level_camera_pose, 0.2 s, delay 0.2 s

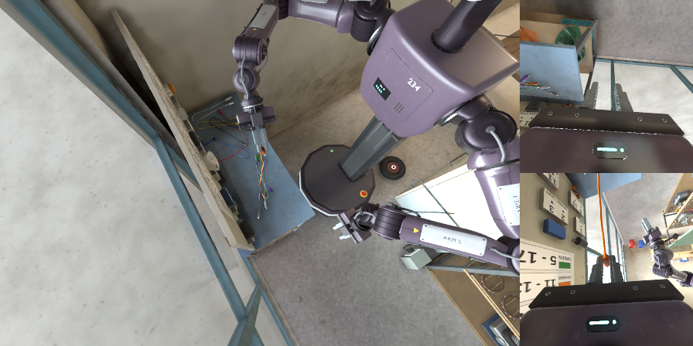R -20 711 320, 20 60 -77, 97 0 25, 11. L 264 960 82, -26 96 -15, 50 0 -87, 30. Base. Camera 1125, -4 95 32, 100 4 0
R495678330520560423597500525011 L566740270474596485550500413030 B500500500

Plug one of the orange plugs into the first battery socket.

R493656329499546411600500499000 L566740271
